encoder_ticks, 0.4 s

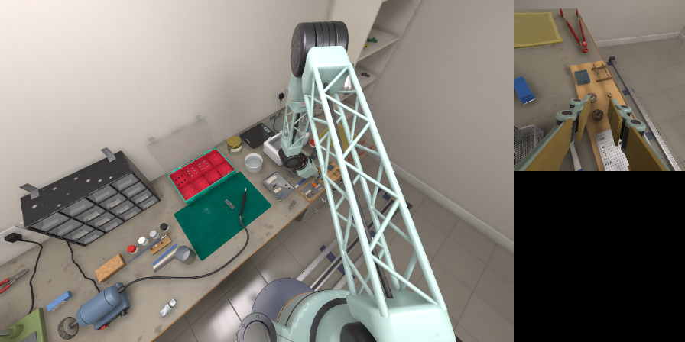R joints -25 72 110 -101 45 3, 760 84 814, 40 -59 -71, -83 -56 0, 34. Torso joints 340. Base. Camera 47 234 1758, 53 19 -83, 34 -94 0
1760,2869,3300,900,2565,2080,34,340,0,0,2048

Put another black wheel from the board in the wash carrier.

1759,2881,3292,895,2566,2087,34,340,0,0,2048
